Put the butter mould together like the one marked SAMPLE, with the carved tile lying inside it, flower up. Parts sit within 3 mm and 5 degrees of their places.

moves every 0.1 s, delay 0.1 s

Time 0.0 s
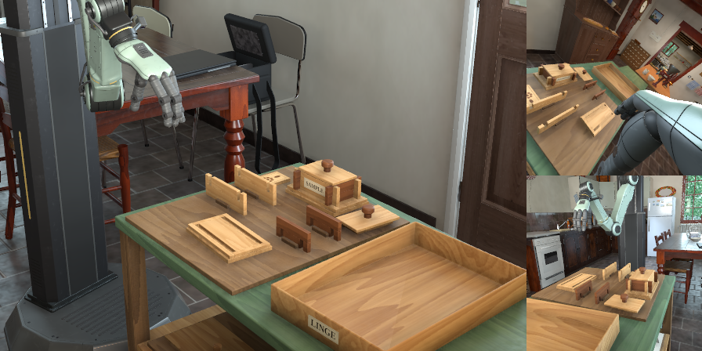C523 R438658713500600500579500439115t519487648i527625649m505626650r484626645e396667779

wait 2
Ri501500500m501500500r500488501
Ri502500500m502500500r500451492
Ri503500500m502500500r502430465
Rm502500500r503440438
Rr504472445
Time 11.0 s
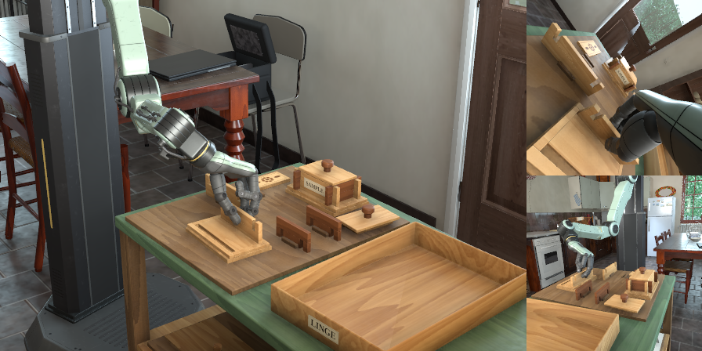C523 R486711687522594474580498559004t519543648i531566650m508566650r487552568e422664760

R500501500t502518494i498491496m499490495r500500499
Rt500506498i499497499m500497498r500500499
R500500500t500499500i500501500m500501500r500500501
Rr500500501
Ri500501500m500501500
R500499500t500499500i500501500m500501500
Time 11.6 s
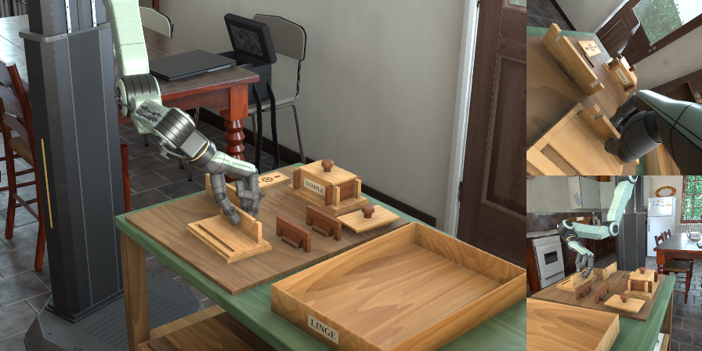C523 R486711687522594474580498559008t519541649i531568650m508567650r487552568e422664760

R500494500t500498500i500503500m500503500
R500489500t500493500i500508500m500509500r500499503
R501483502t500491500i500510500m500511500r500498506
R501478506t500489500i500511500m500512500r500499506
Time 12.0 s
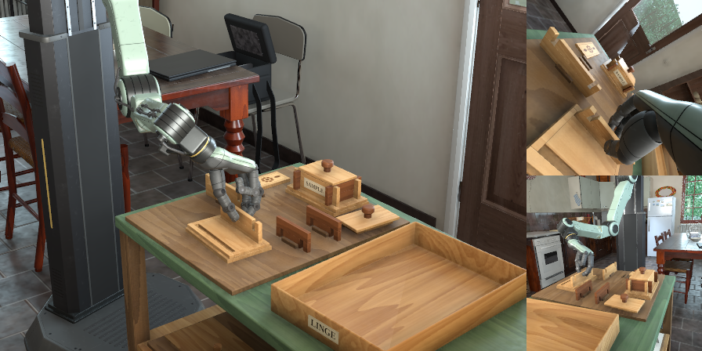C523 R486707688522594474581498559022t519535649i531575650m508575650r487550571e422664760

R503478516500500499500t500490500i500511500m500511500r500499506
R505481526t500489500i500511500m500511500r500499505
R507487534t500489500i500511500m500511500r500499504
R508493538501500499500t500489500i500511500m500511500
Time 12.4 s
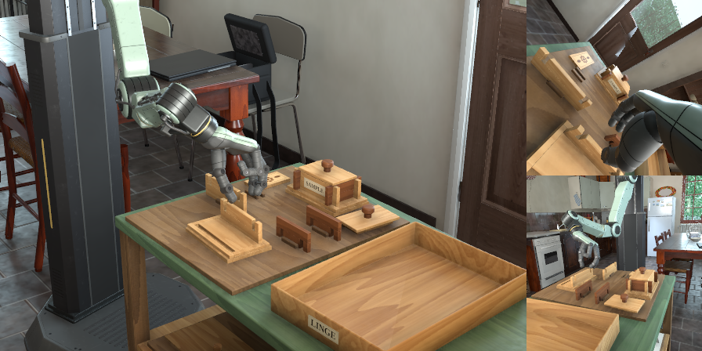C523 R488698698523594473581498559049t519522649i531589650m508590650r487549578e421668767

R509498540t501489500i500511500m500511500
R508500540502499500500t501489500i500511500m500511500r500500501
R508503541503499501500t500488500i500511500m500511500
R509505540503499502500t500488500i500511500m500511500
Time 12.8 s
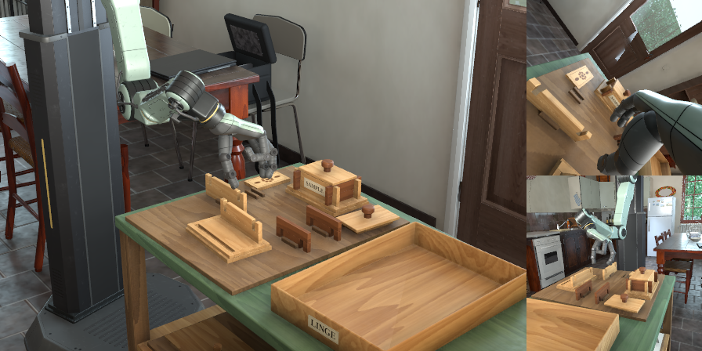C523 R492698716523594475580496559077t520508649i531603650m508604650r487549580e419673779

R509506540504499502500t500488500i500511500m500511500
R509507539505500503500t500489500i500511500m500511500
R509508538506500504500t500489500i500508500m500511500
R509509538507499505500t500491499i500509500m500511500
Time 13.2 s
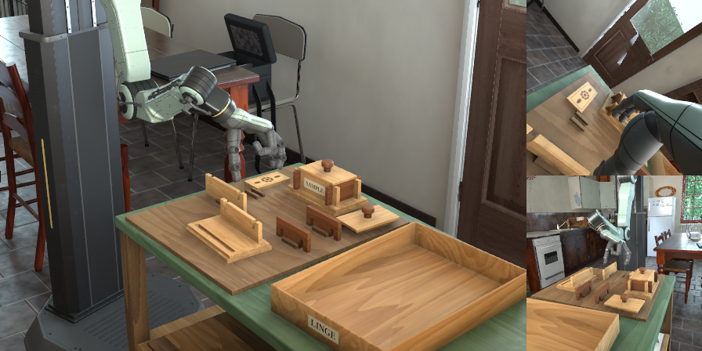C523 R496701734518597482580497559106t519493649i531618650m508618650r487549580e418675788

R509511538507499506500i500505500m500508500
R509512538507499506500i500504500
R509513537508500506500i500503500
R508515534508500507500
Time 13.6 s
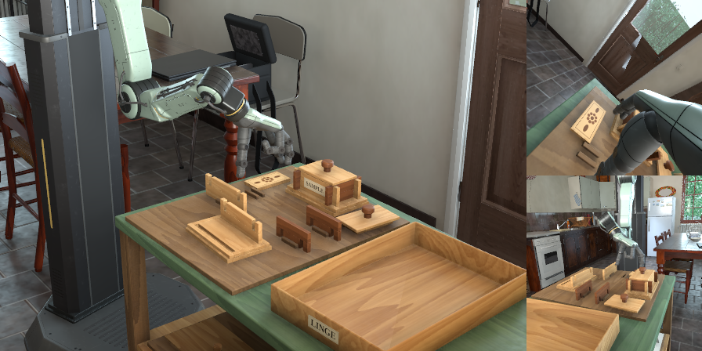C523 R499707752508599492580498560115t519487648i531624650m508626650r487549580e418676793

R507515528507500506500
R505513520505500504500i500501500
R503510512503500502500
R501508507502500501500
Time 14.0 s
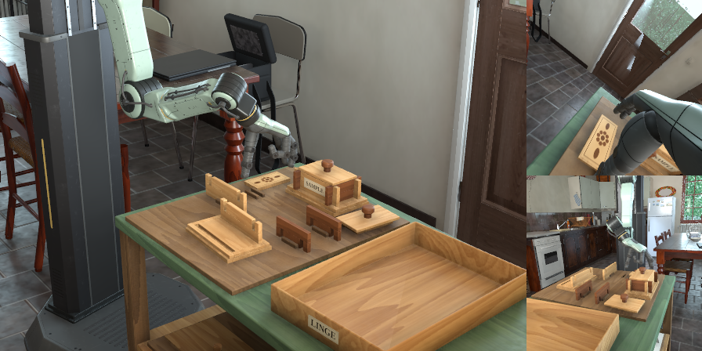C523 R502712761501600500580500560115t519487648i531626649m508626650r487549580e418677795

R500505503
R500502500
R500501500
R500501500
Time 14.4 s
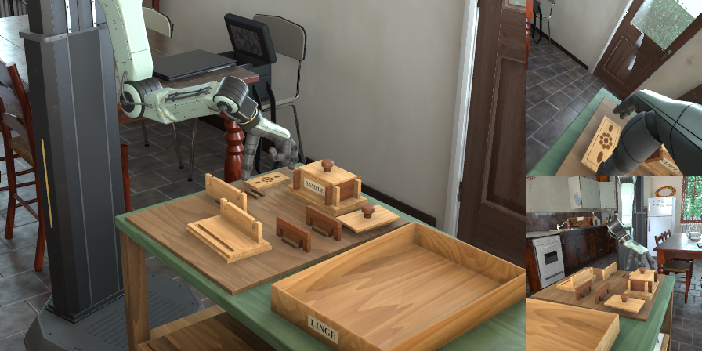C523 R502714762500600501580499560115t519487648i531625649m508626650r487549580e418677795

hold
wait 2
R500502500
R500505500
R500506501501500499500
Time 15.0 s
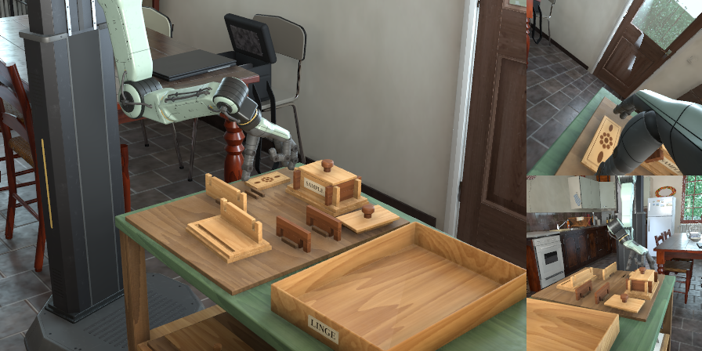C523 R502715762500600501580499560115t519487648i531625649m508626650r487549580e418677796

R500505501
R500505500
R500506500
R500506500
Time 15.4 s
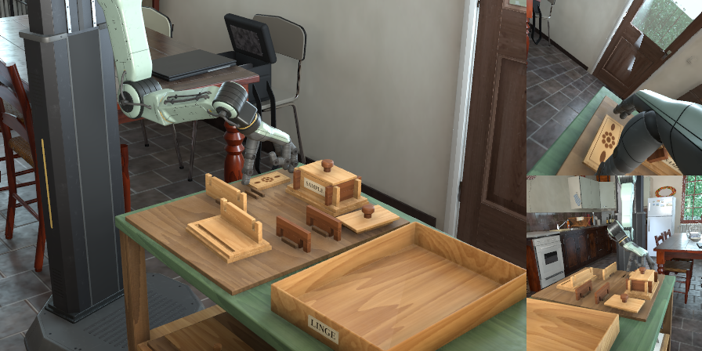C523 R502717762501600502580498560115t519487648i531625649m508626650r487549580e417677796

R500505500
R500505500
R500505500
R500505500
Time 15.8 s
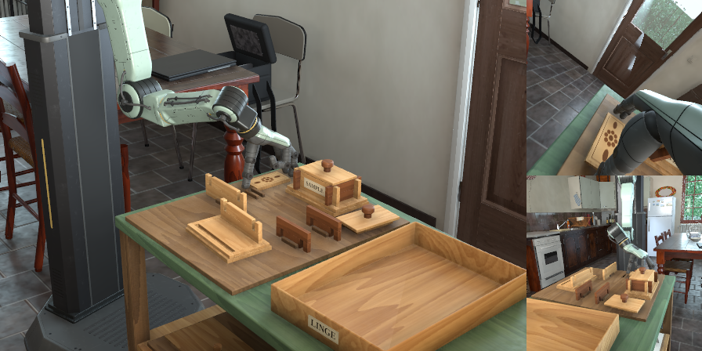C523 R502720762501600502580498560115t519487648i531625649m508626650r487549580e417677796

R500505500
R500500500
hold
hold
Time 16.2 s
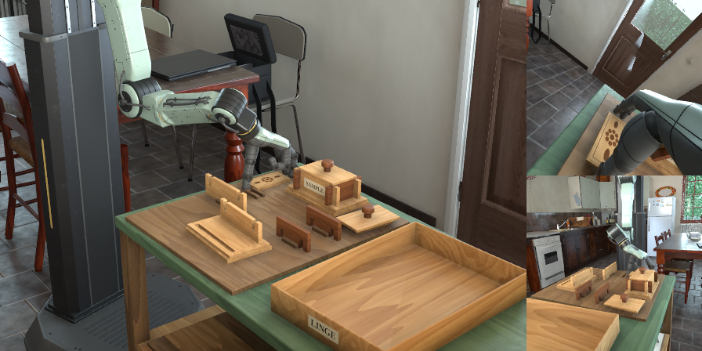C523 R502720762502600502580498560115t519487647i531625649m508626650r487549580e417677796

hold
hold
hold
Rt500506502i500498501m500498500
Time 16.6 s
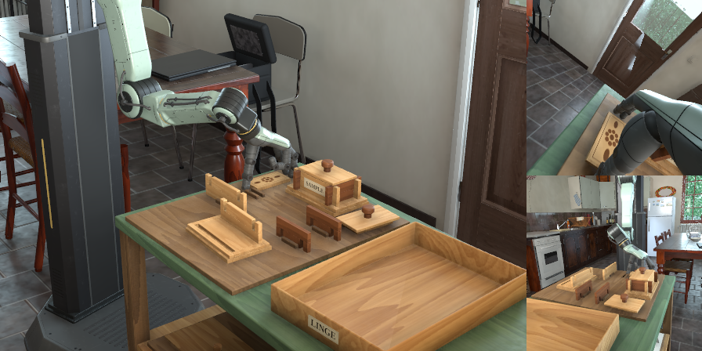C523 R502720762501600502580498560115t519487647i531625649m508626650r487549580e417677796

R500501500t500509501i500495501m500495500
hold
Ri500495500m500495500
Rt500505500i500496500m500495500
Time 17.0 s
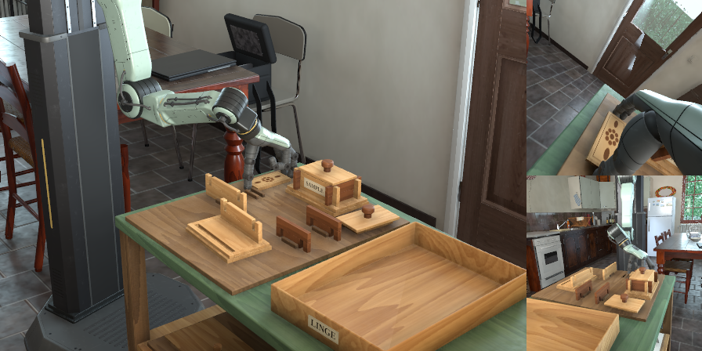C523 R502720762501600502580498560108t519494648i531620650m508622650r487549580e417677796

Rt500504501i500498500m500495500
Rt500502501i500502500m500495500
Rm500494500
Rt500503500i500498500m500499500
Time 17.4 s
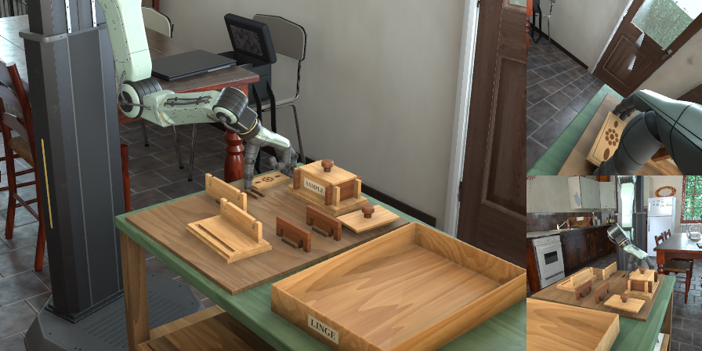C523 R502720762501600501580498560106t519494649i531620650m508619649r487549580e417677796

R500500500t500508501i500495501m500498501r500500498
R500495500t500512502i500494501m500496501r500500496
R499487498499501499500t500513502m500495501
R497478492498504498500t500511501i499494501m500494500r500500496
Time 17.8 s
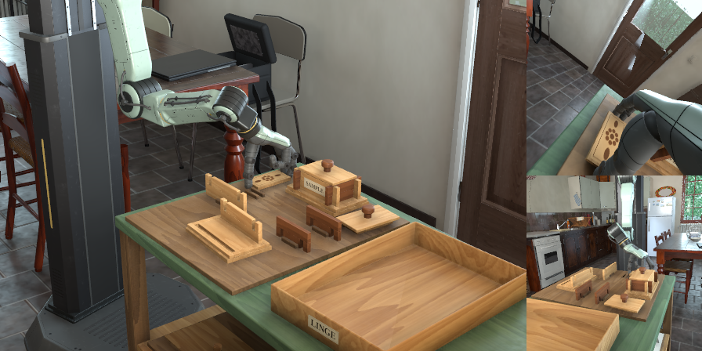C523 R502717762502600501581498559103t519496649i531619650m508619650r487549576e417677796

R494473486497509496500r500500497
R492473477496514494500r500500497
R489475470495517493500r500500497
R487477466494520491500
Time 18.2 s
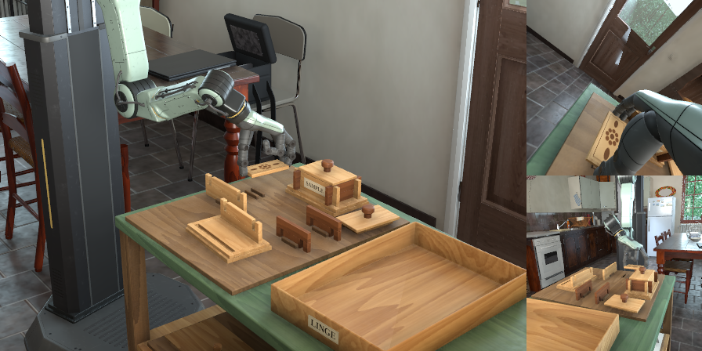C523 R498706752510599494590494543103t519496648i531618650m508618650r487549572e413678798

R487479462495522490500i500495501r500501497
R486483460496523491500
R486485459497524491500r500501497
R486487458500524492500
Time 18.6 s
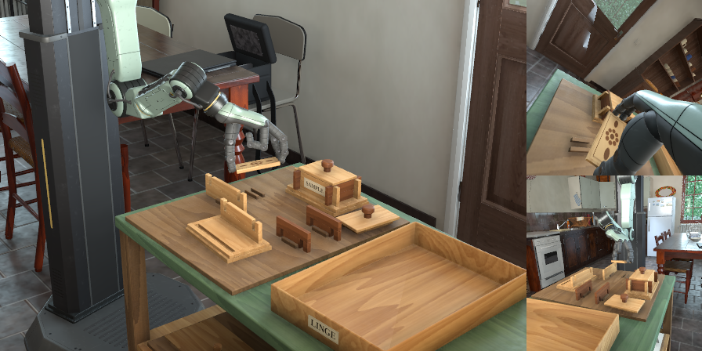C523 R493697734520596483598481509103t519496648i531618650m508618650r487550569e407678802

R486489457502524493500r499501498
R487491455503524495500
R487492455505524497500
R488494455506524499500
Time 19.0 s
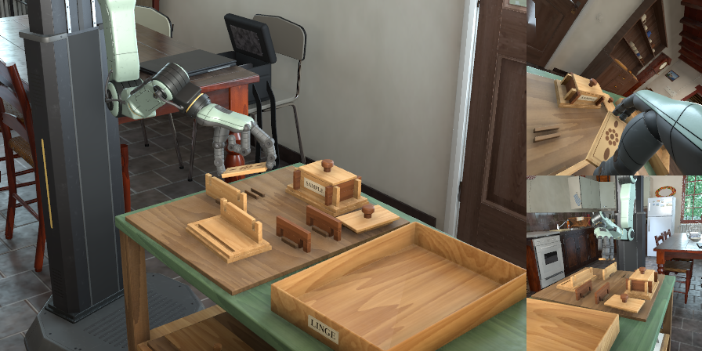C523 R487693714522596481592474472103t519496648i531618650m508618650r486551567e408678799

R488498456507524500500
R489500457509524502500
R489503457510523504500
R490508458509523506500
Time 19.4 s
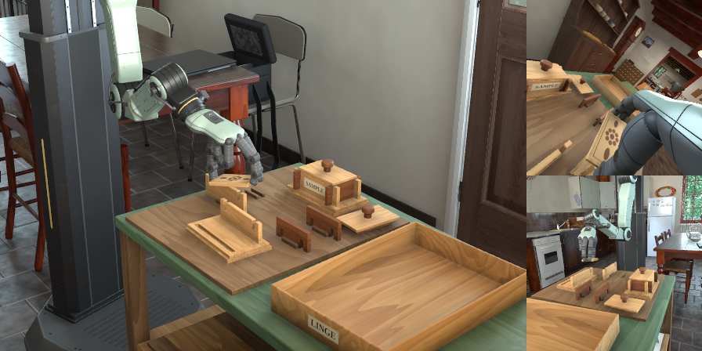C523 R481693695514598489577482438103t519496648i531618650m508618650r486551567e413676788

R490514460509522507500
R493518469507517506500
R495520478504512505500
R498518488502507504500
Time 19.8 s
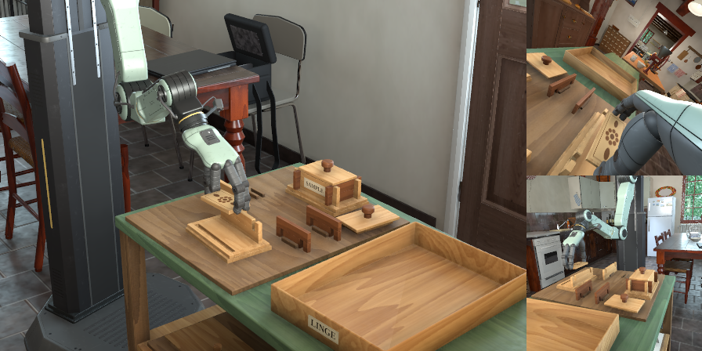C523 R477700682504600498558496419103t519496648i531618650m508618650r486551567e418673778

R500514496500503502500
R500509499
R500505500
hold
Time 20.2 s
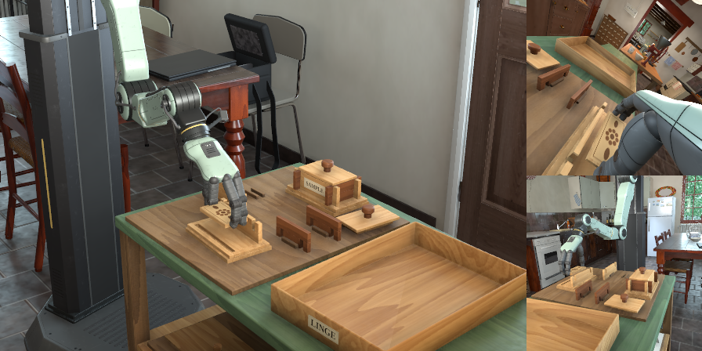C523 R476705680502600498556497417103t519496648i531618650m508618650r486551567e418673778

R500502501
hold
hold
hold
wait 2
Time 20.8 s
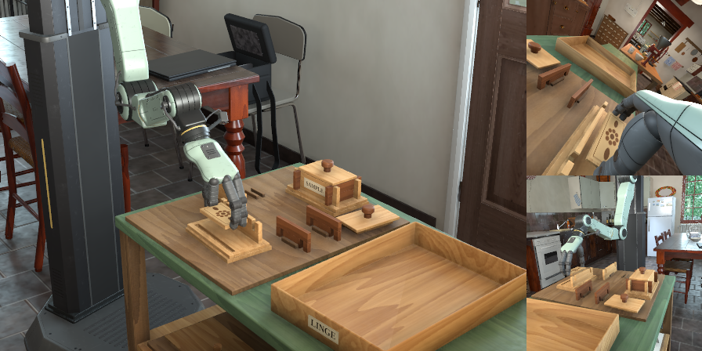C523 R476705680502600498556497417103t519496648i531618650m508618650r486551567e418673778

R501505501501501500500
R502510501501502501500
R503514502
R503515502
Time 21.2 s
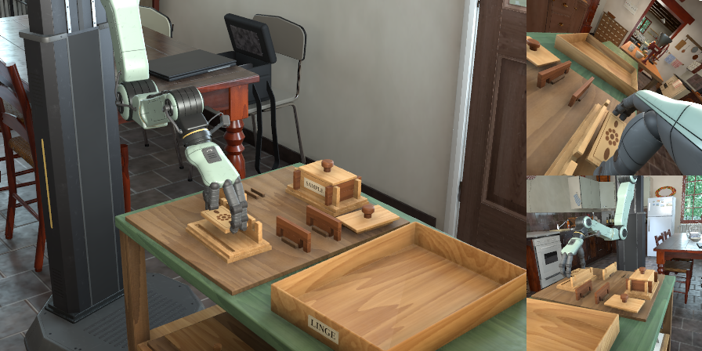C523 R477709681501600499555498416103t519496648i531618650m508618650r486551567e418673779

R503514503
R503511502
R502508502
R502506501
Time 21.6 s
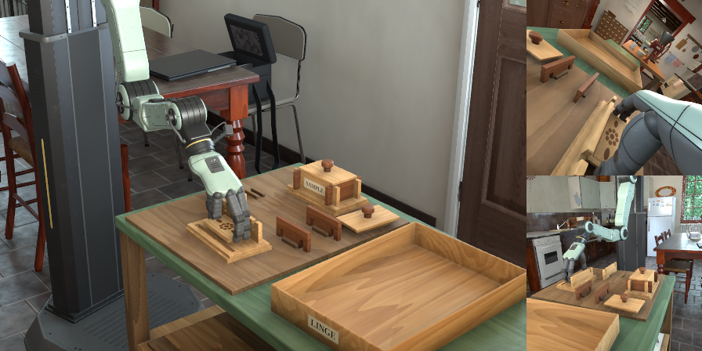C523 R478714682501600499555499416103t519496648i531618650m508618650r486551567e418673780

R502504501
hold
R500501500
hold
hold
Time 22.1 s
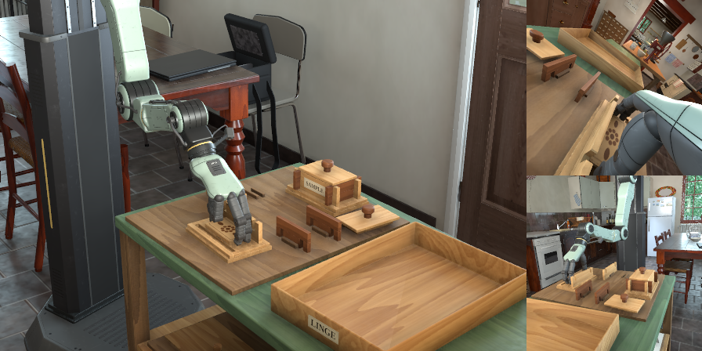C523 R479716682501600499555498416103t519496648i531618650m508618650r486551567e418673780

R500500500t501506501i500497500m500497500
Rt500499500i500499500m500499500
Ri500501500m500501500
R500499500
Rt500500501i500502500m500502500
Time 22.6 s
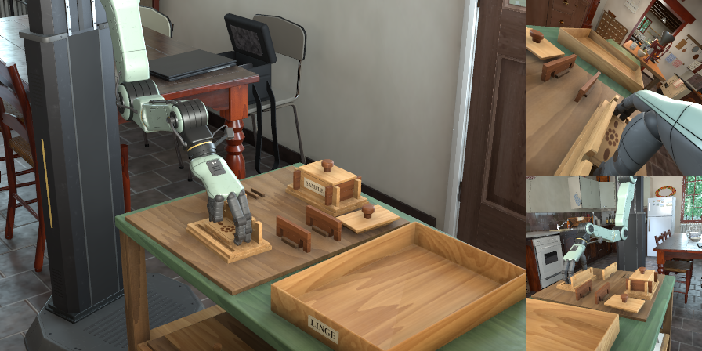C523 R479715682501600499555498416106t519494648i531619650m508619650r486551567e418674780

R500498500t500499500
R500493500t500496500i500500501m500504500
R500486501500499500500i500502500m500503500r500500501
R500477503499497499500i500501500m500501500r500498506
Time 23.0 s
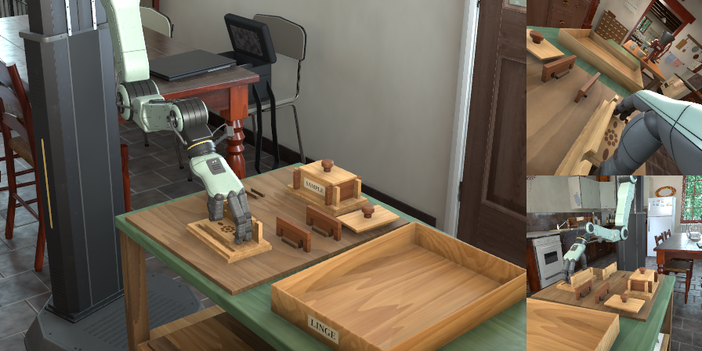C523 R479713682501600499555498416112t519491648i531621650m508622650r486551567e418673780

R499472507497494499500t500503500i500499499m500498500r501497512
R498472513495488499500t500507500i500495500m500494500
R499474519494483499500t500510500i500492500m500491500
R499480523492480499500t500510500i500491500m500490500
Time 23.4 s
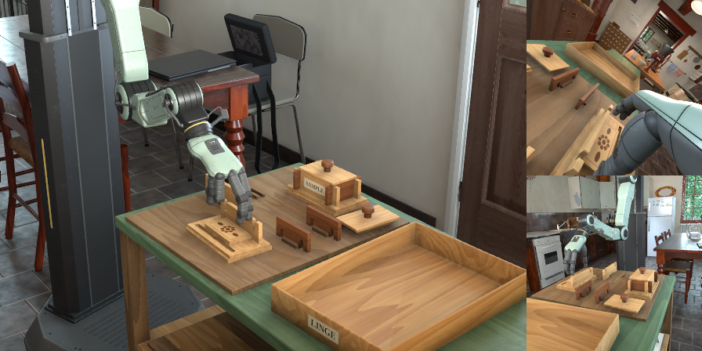C523 R478701686503600493566492425104t519495649i531618650m508619650r487548579e416675783

R499486524491478499500t500511500i500490500m500489500
R498492524492477499500t500511500i500490500m500489500
R498495524492477500500t500511500i500490500m500489500
R498498525492477501500t500511500i500489500m500489500
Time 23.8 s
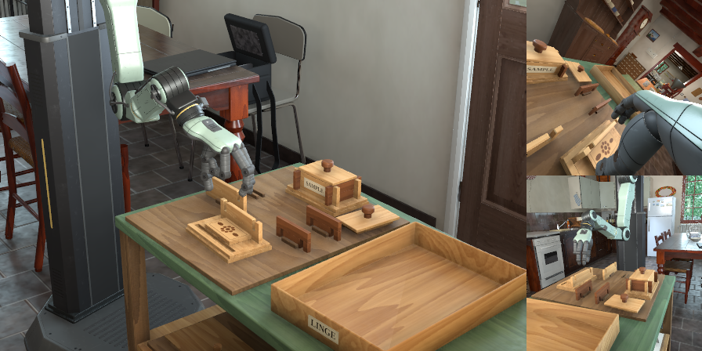C523 R478695696509598481587483453077t519509649i531605650m508605650r487548579e411677791

R498500525493477501500t500510500i500489500m500489500
R498501525494477502500t500510500i500489500m500489500
R498503524494476503500t500509500i500489500m500489500
R498504524494476503500t500509500i500489500m500489500
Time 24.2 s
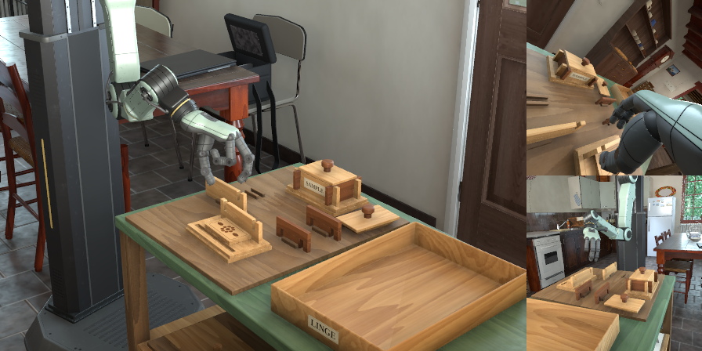C523 R477695707514595473598482488051t519521649i531591650m508591650r487548579e409678795

R499505524495477503500t500509500i500489500m500490500
R499507525497476504500t500508500i500494500m500495500
R499508525497476504500t500503500i500496500m500496500
R499508524498476504500t500503500
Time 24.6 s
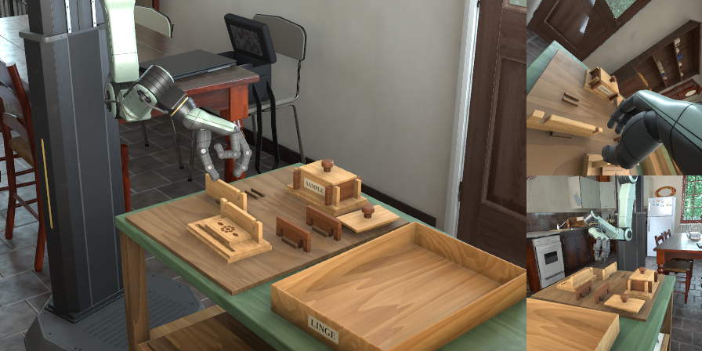C523 R477697718520594472596487525030t519531649i531580650m508580650r487548579e408678796

R498509523499477504500t500502499i500497499m500498499
R499509518499481504500t500501500i500500499m501500500
R499508514500485503500t500501500i500501500
R499506510500489502500m500500501
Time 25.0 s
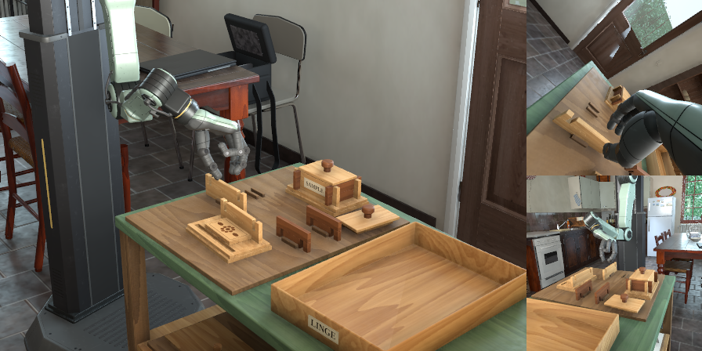C523 R476701727523594475584494554026t519533648i531578649m508579649r487548579e409678794

R500504506500493501500
R500503504
R500502502501498500500
R500502501
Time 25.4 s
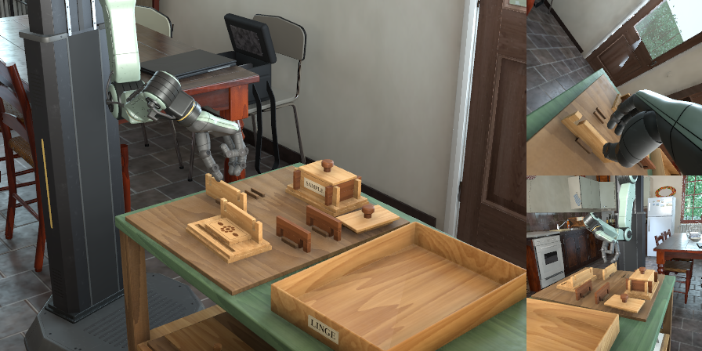C523 R476702730524594477578495562026t519533649i531579650m508578650r487548579e410677794

hold
hold
hold
R499506500499500501500t500503500i500496500m500496500
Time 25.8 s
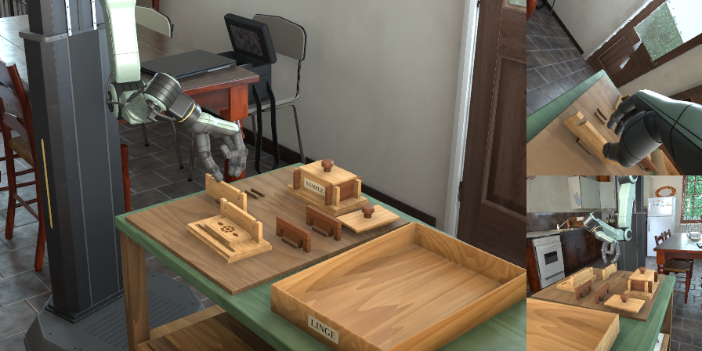C523 R476703730524594478578494562026t519534649i531579650m508578650r487548579e410677794

R499513500t500505500i500495500m500494500
R499516501i500495500m500494500
R499517501t500504500i500495500m500494500
R500515500t500504500i500495500m500494500
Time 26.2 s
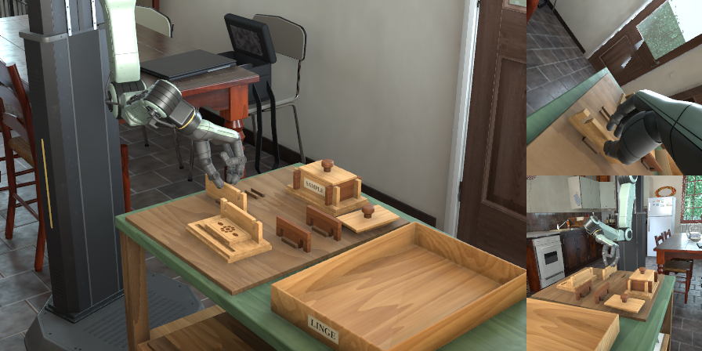C523 R476709730524595477578496563015t520538649i531573650m508572650r487548579e409678796

R500511500t500504500i500495500m500494499
R500507500t500504500i500494500m500494499
R500504500t500499500i500494500m500499500
R500502500i500494500
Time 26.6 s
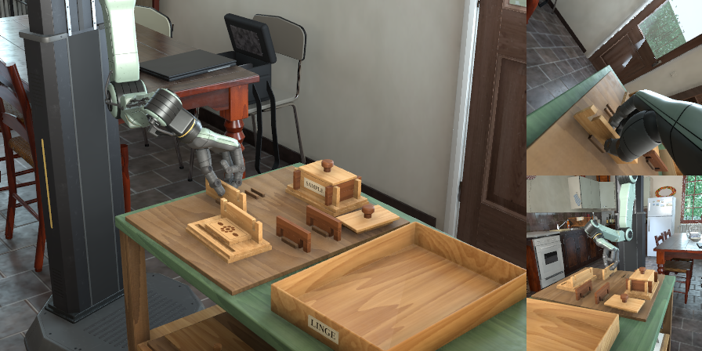C523 R476713730524594477578496563008t519540649i531567651m508567650r487548579e408678797

R500502500t500507498i499498499m500497499
Rt502518495i498494497m499493496r500501497
Rt503526491i497491495m499489494r500500496
Rt503526490i497488495m499488494
